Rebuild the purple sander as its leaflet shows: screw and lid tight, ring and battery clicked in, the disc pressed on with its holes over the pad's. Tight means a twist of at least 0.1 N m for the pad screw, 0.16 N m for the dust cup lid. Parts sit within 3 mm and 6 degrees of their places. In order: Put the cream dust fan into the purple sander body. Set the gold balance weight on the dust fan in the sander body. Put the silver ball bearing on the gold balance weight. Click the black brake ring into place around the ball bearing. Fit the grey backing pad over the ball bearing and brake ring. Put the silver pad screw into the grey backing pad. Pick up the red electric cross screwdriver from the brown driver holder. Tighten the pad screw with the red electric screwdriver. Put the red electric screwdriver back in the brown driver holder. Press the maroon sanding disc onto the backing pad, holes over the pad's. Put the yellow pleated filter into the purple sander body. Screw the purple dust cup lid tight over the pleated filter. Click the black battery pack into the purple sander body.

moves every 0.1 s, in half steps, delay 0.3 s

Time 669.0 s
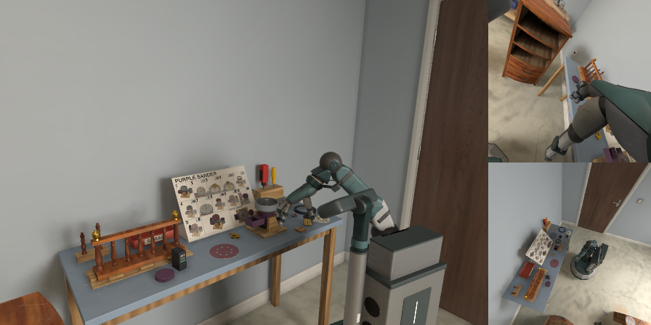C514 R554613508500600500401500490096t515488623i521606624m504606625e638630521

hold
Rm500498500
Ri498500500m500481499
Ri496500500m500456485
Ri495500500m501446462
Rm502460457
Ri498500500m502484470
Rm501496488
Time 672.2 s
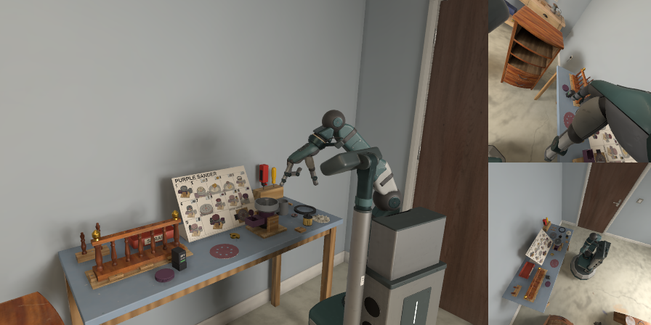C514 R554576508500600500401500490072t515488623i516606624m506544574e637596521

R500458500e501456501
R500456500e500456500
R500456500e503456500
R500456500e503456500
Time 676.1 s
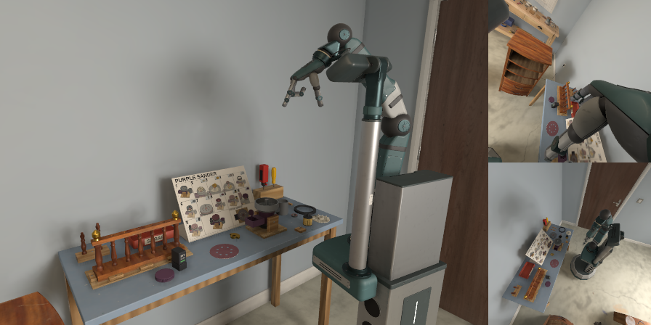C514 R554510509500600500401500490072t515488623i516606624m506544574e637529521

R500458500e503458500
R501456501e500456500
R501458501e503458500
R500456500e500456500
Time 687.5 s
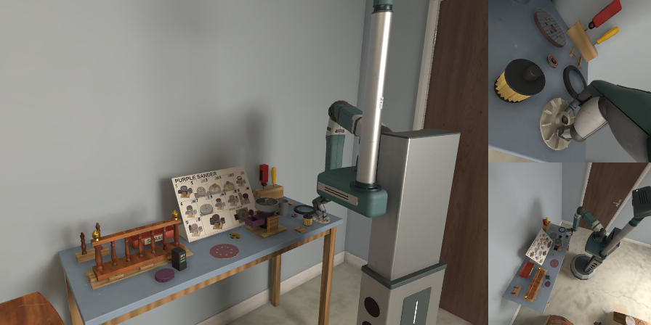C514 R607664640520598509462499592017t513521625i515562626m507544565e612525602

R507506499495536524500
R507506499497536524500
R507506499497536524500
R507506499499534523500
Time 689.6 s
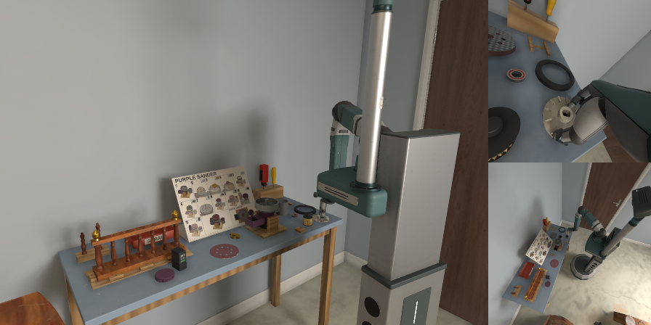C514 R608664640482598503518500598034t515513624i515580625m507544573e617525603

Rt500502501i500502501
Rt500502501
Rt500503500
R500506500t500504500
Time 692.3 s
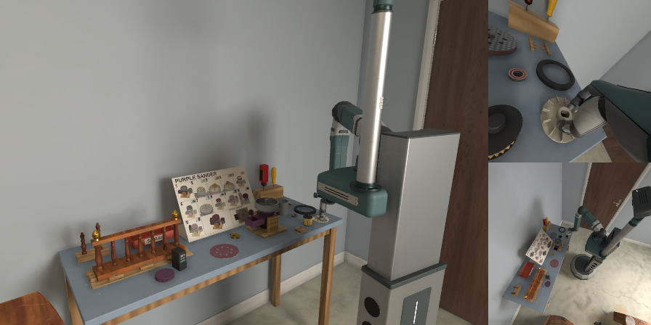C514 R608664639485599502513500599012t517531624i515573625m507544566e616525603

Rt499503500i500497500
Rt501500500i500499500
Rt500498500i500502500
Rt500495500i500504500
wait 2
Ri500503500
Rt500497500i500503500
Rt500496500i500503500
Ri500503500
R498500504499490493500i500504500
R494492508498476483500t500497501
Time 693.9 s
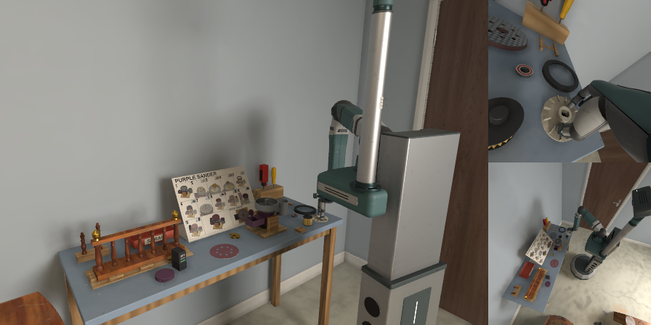C514 R607664640494600500500500600022t517525624i515579625m507545565e615524603

Ri500495500
Rt499503500i500501500
R500506500500500500500t499504500i500501500
hold
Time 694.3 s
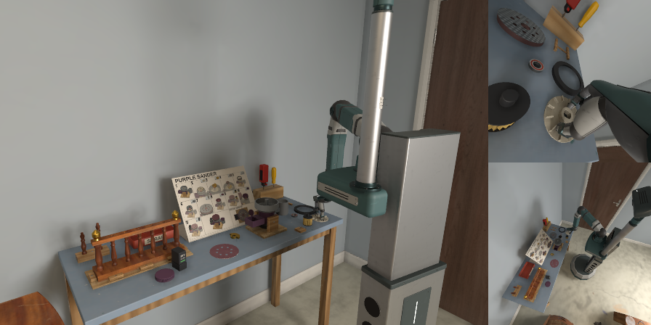C514 R607664641504600501484499599019t516526624i515576625m507543573e614524602

Rt499505500
hold
R501506501t499506499
Rt500504500
Rt500504500
Rt500498500
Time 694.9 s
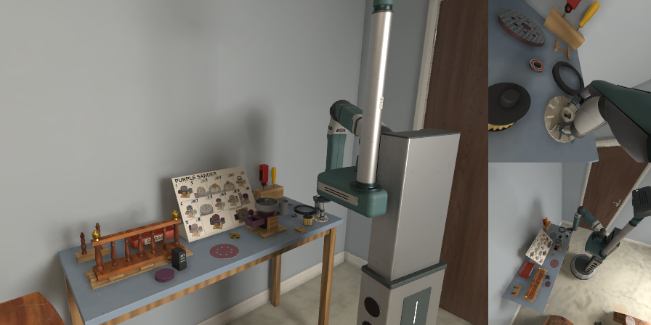C514 R607664641505600501484500599016t515529625i515577625m507544574e614524602

Rt501501499i501495500m500500499
Rt501503498i501492499m500500497
Rt501504499
Rt501505499m500500497
R501504499497508506500t501504499i501495500m500500497
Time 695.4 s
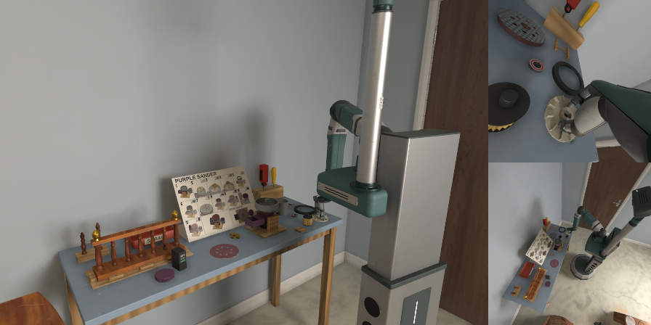C514 R607664641505600501484499599013t515532624i515577625m507544574e614524602

R504506499498522515500m500500497
R506506497499532523500m500500497
R506506497499536525500
R506506497499530520500t501505499m500500497
R504506499498516510500
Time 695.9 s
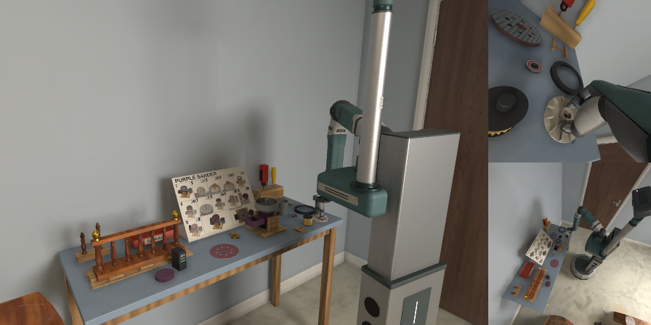C514 R607664641500600501491499600012t515532624i516575625m507544569e614524602

hold
R501506499499502501500
hold
Rt501502500i500498500
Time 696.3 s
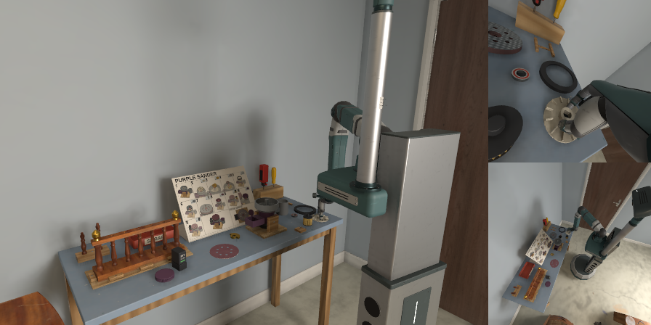C514 R607664641487599502509499600012t515533624i516575625m507544566e615525603

Rt500499500i500499500
Rt500498500i500502500
Rt500496500i500504500
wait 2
Rt500497500i500503500
Ri500503500
R500500503499494496500t500497500i500504500
R499494511498484489500t500497501
R499494514499478484500t500496501m500500501
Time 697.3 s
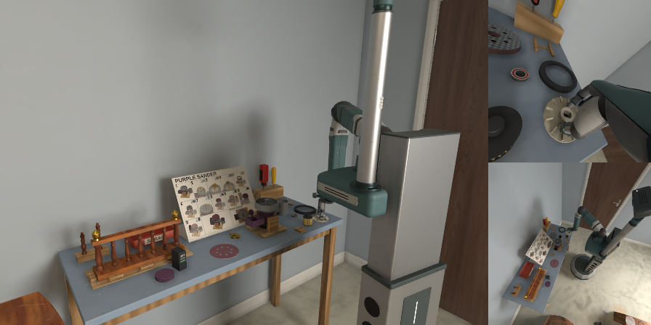C514 R607664641487599502510499600016t515530623i516577625m507544565e616525603

R500502508499478484500t500496500i500499500
R499508501501484489500t500495500i499497500m500500502
R497506500500492494500t501494500i499496500m500500508
R499504499t500495501i499496500
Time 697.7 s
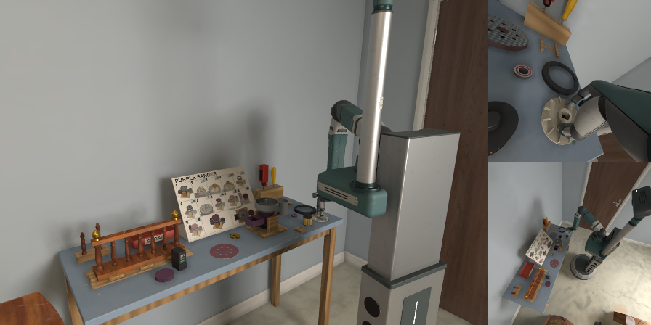C514 R607664643495600500498499600021t515526624i516581625m507544566e615524603

Rt500497500i500499500
Rt500504500i500496500m499500500
Rt501507499i501495499m500500497
hold
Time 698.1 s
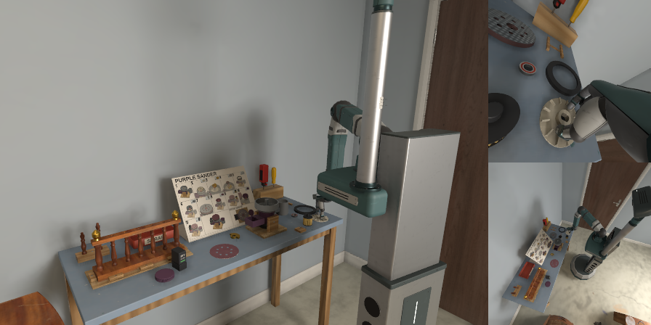C514 R607664643499600501493499600023t515522624i515577625m507544573e615525603

Rt500506499i500495500m500500497
R501504501498506504500m500500497
R503504500499516511500t500504500m500500497
R504504499501522516500t500505500i500497500m500500497
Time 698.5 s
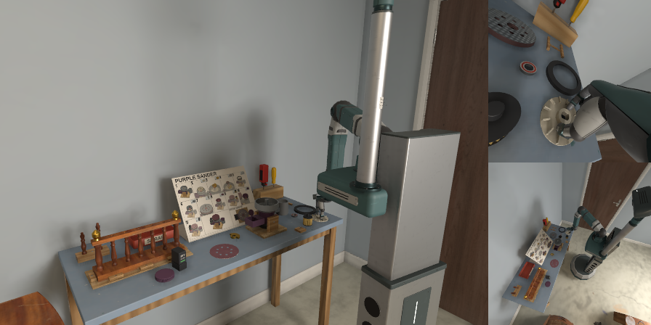C514 R607664642499600500493500600017t516526623i516573624m507544571e615525603

R504506499499524517500t501506500m500500497
R504506499499520514500t501506499i501496499m500500497
Ri500495499m500501498
hold
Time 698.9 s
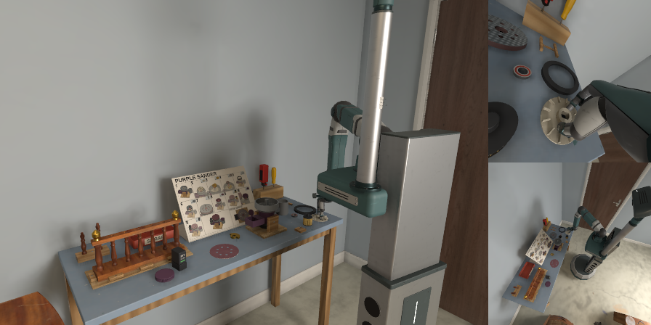C514 R607664643491600501504499600014t515528624i515571625m506544567e615525603

hold
Rt500502500i500498500
Rt499500500i501500500
Rt500498500i501502500m500499500
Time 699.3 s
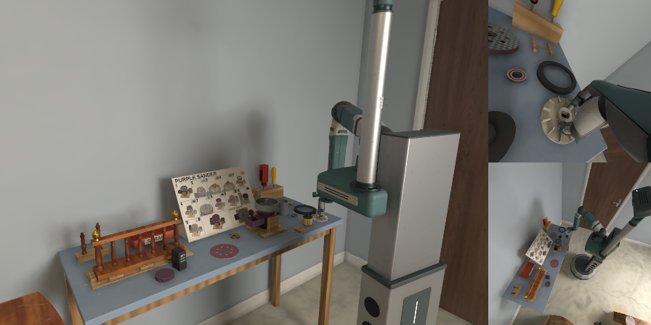C514 R607664643487599501510500600014t515529624i515571625m506545565e616525603

Rt500496500i501504500
Ri500503500
hold
R499504499
Rt500497501
R499500501499494496500t500496501i500503501
R494492505499482487500
R493494507501474483500t499496500
R494502505501474483500t500499500i500498500
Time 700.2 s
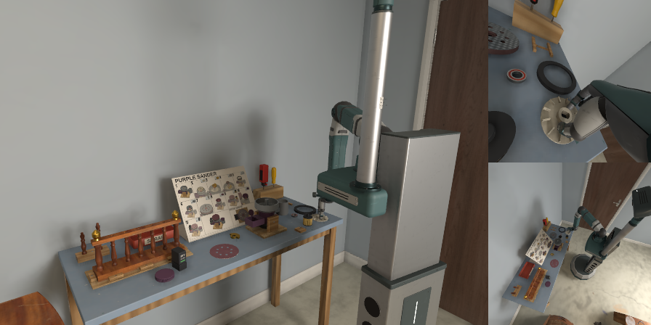C514 R607665643487599502510500600016t515528623i516574625m506544565e616525603

R497508503499482487500t500498500i500497499m500500501
R497506500t500499500
R499504499499498499500i500498500
hold
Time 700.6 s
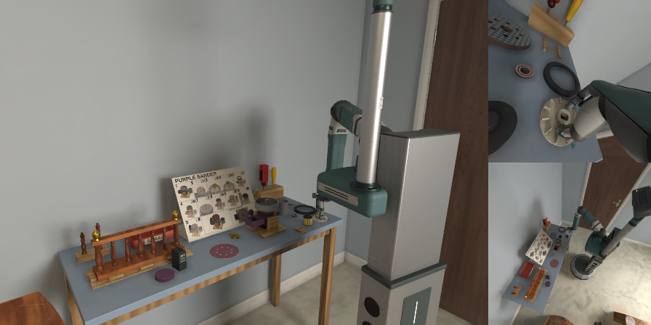C514 R607664644498600500494499600021t515524624i516576626m506544565e615524603

R500504497500500500500t500503501i499497501m500500509
Ri500496500
Rt501499500i500495500
Ri500494500
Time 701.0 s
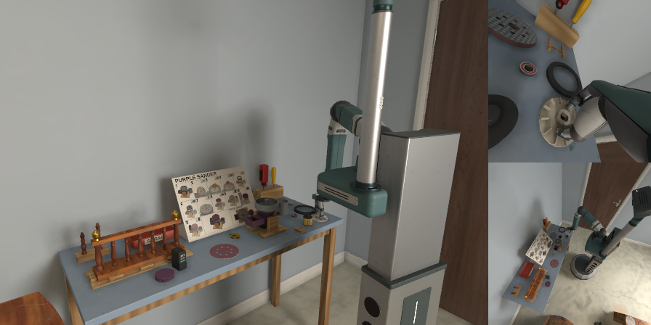C514 R607664644500600500490500600021t515523624i515574625m506544565e614525603

Ri500495500
Ri500495500
Ri500494500
Ri500494500
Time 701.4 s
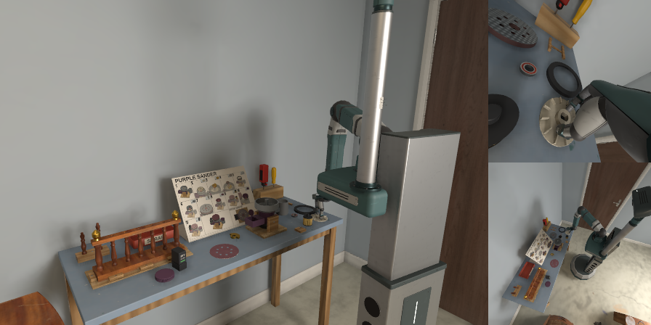C514 R607664644501600501490499600018t515523624i515569625m506544574e614525603

Rt500501500i500499500
Rt500506499i501496498m500500499
Rt500509499i501495498m500500497
hold
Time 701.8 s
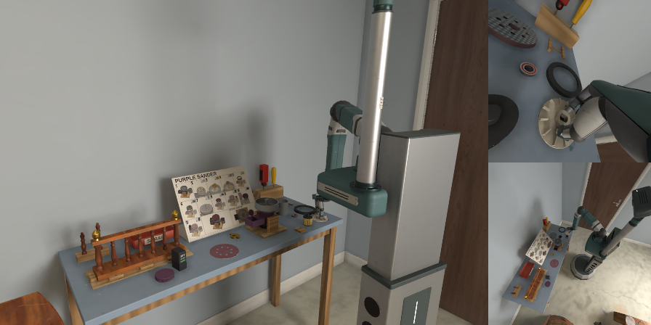C514 R607664644500600501490499600018t515521624i515564626m506544574e614525603

Ri501494499m500500497
Rm500500497
R500506500498506504500t501506499m500500497
R501506499499516511500
R503506497499524517500m500500497
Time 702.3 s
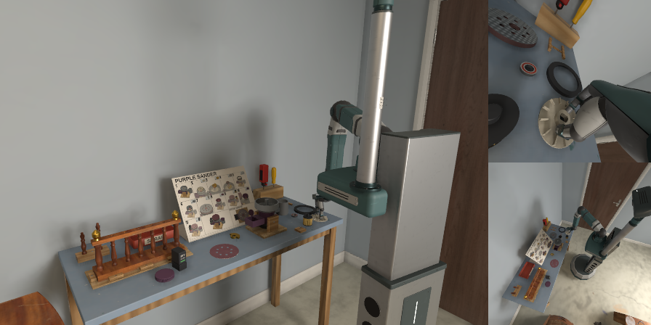C514 R607664644501600500490500600016t515523624i515564625m507544571e614525603

R506506497499528520500
R504506499499524517500t502507499m500500497
hold
hold
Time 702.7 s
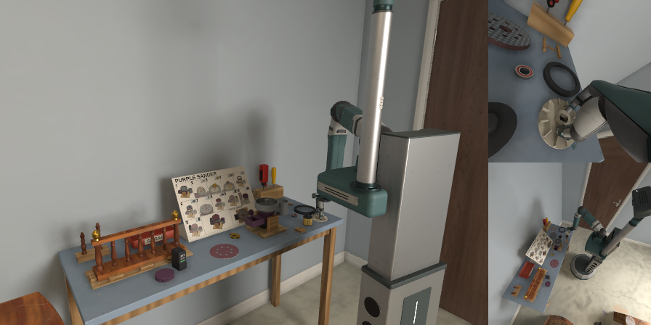C514 R607664644494600501500499600016t514522624i516564625m507544568e615525603

hold
Rt501503499i500497499
Rt499500500i501500500
Rt499498500i500502500
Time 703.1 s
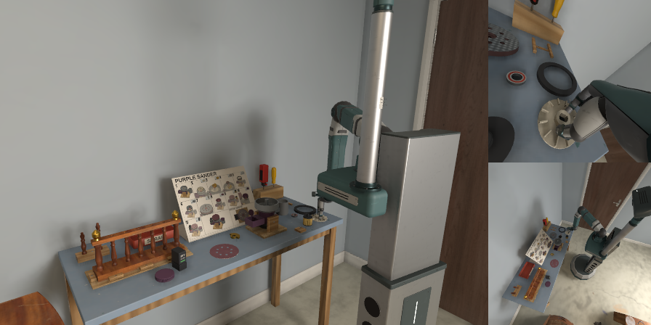C514 R607664644487599501510500600016t515522624i516564625m507544565e615525603

Rt500496500i500505500
Rt500493500i500510500m500500503
Ri499511500m500499506
Rt500493500i499510500m500500506
Ri499508500m500500505
R499500496500496497500m500500503
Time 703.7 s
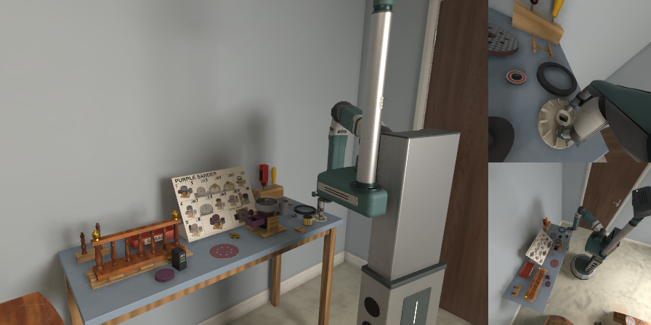C514 R607664644487599501510500600021t515520624i516568625m507544566e615525603

R493494493499490493500t501502500i500499500m499500503
R490494495500486492500t501509500i501492500m500500499
R493502498500486492500i501491500m500500497
R497508500500490494500
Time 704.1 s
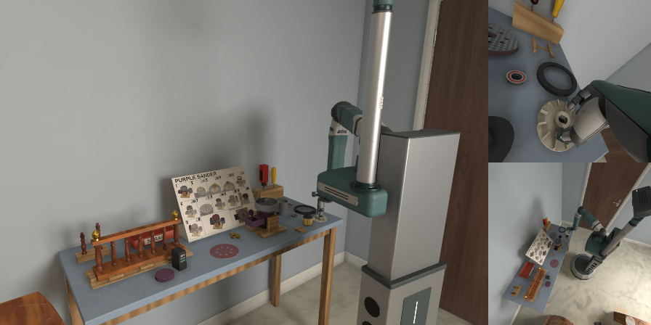C514 R607664644488599501508500600030t515516624i515578625m507543573e615525603

Rt499497500i499503500m500500502
Rt499496501
R500504500t499497501i499498501
Ri500497501
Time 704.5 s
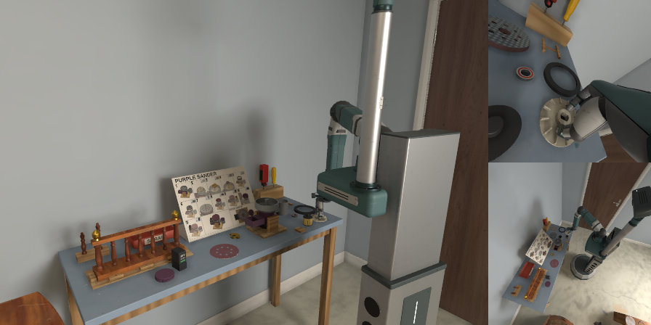C514 R606664643494600500499500600018t516523624i516570625m506543571e614525603

Ri500496500
Rt500499500i500493500
hold
Ri500494500
Ri501493500
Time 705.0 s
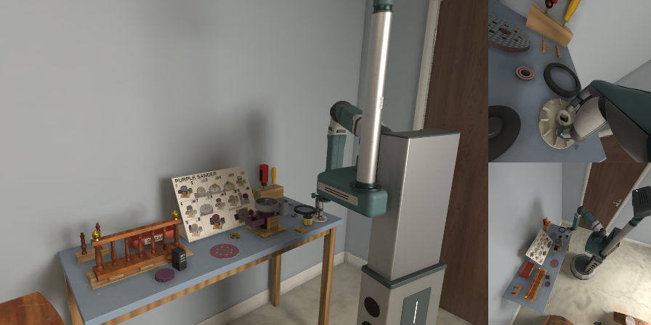C514 R606664643494600501499499600021t515521625i515570626m506543574e614525603

Rt500503499i500497499
Rt501509499i501495498m500500499
Rt501510498m500500497
Rt501509499i501495499
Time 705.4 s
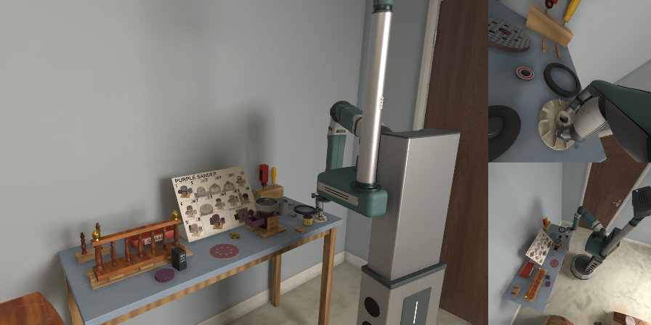C514 R606664643494600501499499600019t515519625i515563626m506543574e614525603

Ri501494499m500500497
R501504499499502501500m500500497
R501506499500512508500m500500497
R501506499499520514500
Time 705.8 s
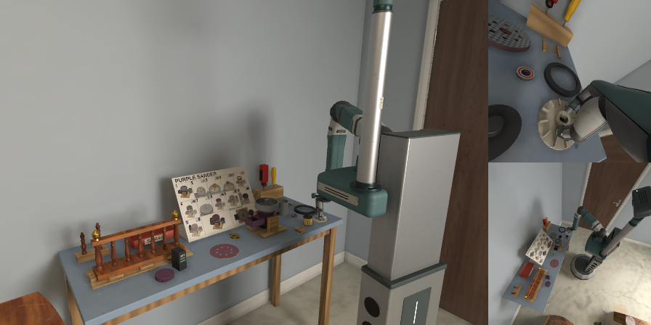C514 R606664643494600501499499600017t515521624i516563625m507544571e614525603

R501506499499516511500m500500497
hold
R501506499
Rm500501498
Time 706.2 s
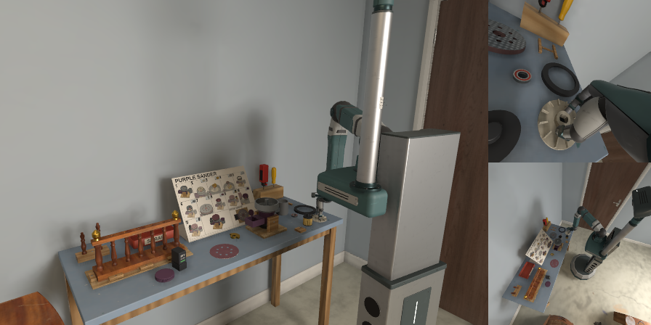C514 R606664643489599501506499600017t514521624i516563626m507544568e615525603

R501504499t502509499i500492498
R501498499t503511498i501491497m500501498
R501486499i501490497
R497460500t502511498
R492434497t500508499i501493499
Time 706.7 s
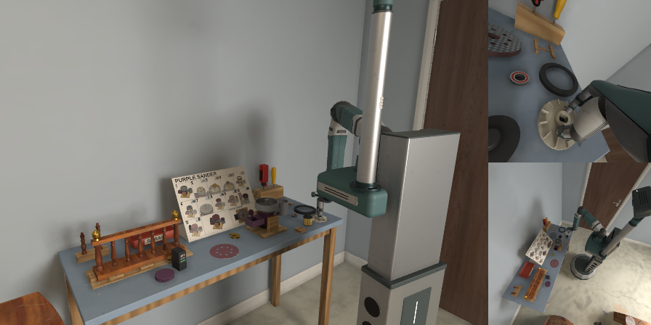C514 R606664643487599501509500600017t514521624i516563626m507545565e615525603

R478412490499496501500t500507499i501495499m500500501
R463400483499492501500m500499502
R445402475500488503500i501493498
R431410468500486503500t500508499i501491498
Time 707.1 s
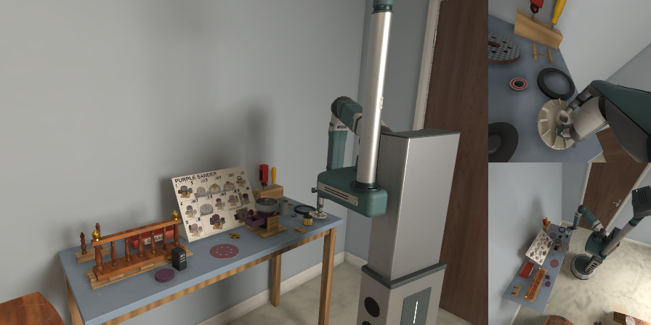C514 R605657643486599501509500600017t516522624i515563626m507545563e615518601

R418424463500484503500t500509498i501491497
R408434461500480503500t500510498i501490497m500501499
R402444457499478501500t501511498i502489497m500501498
R397454455497478503500t501512498i502488497
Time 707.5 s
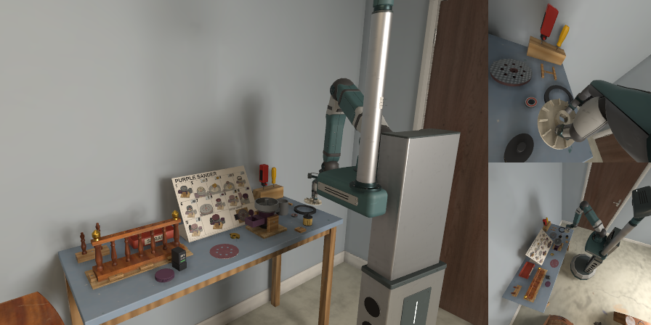C514 R595637638485599500502500600017t516522625i515563626m507544565e609499591

R393462454498476504500
R390468453500476503500
R391476451500474503500m500500499
R386484449497474503500
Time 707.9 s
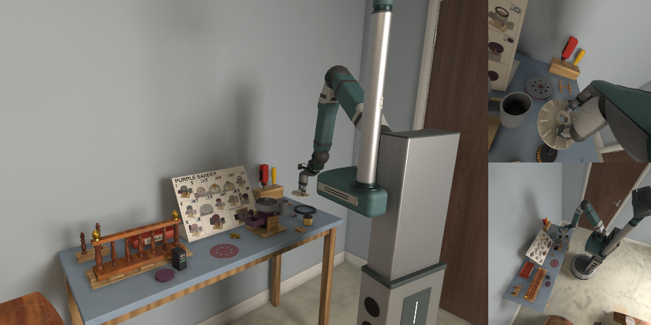C514 R576625629484599498487500599017t515522624i516563626m507545564e600488581

R386492449497476503500
R391498451499476501500
R409510459500480503500
R434520468499486501500
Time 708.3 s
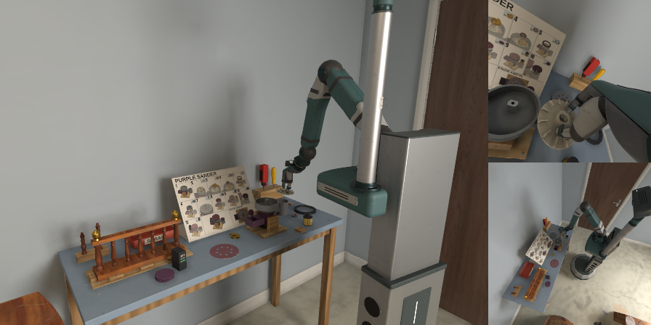C514 R554619619484598494469500595017t515522624i515562626m507545563e590484572

R463516483499492501500
Rt501509498i501492497
Rt501506499i501494498m500500501
Rm500500503
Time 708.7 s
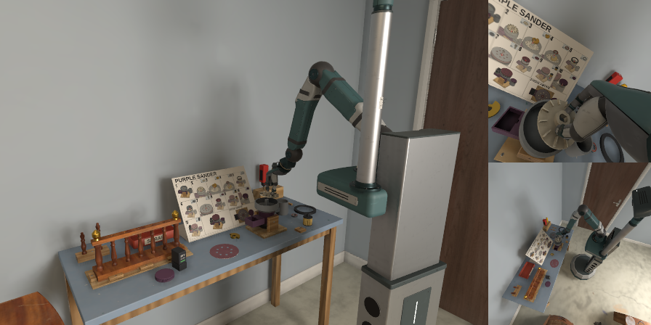C514 R536621611484598491456501590017t515522624i515562626m507545562e580487568

R499502499m500499503
R499510499501496499500
R499520499504492496500
R500522500504492496500
